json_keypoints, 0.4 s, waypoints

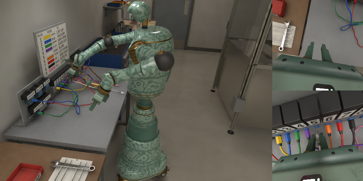R 616 3 108, 50 0 -86, 1 -100 1, 16. L 257 482 203, 50 0 -87, 0 -100 0, 26. Base. Camera -81 1394 827, 10 -88 -47, -99 -14 5
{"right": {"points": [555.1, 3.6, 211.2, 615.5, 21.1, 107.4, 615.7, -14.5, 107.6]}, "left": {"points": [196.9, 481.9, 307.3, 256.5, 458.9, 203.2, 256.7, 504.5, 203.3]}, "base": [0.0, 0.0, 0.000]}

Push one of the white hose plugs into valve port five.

{"right": {"points": [563.1, 1.5, 212.2, 623.6, 11.2, 108.5, 623.7, -8.8, 108.7]}, "left": {"points": [196.8, 481.7, 307.4, 256.4, 458.8, 203.3, 256.6, 504.4, 203.3]}, "base": [0.1, 0.0, 0.000]}
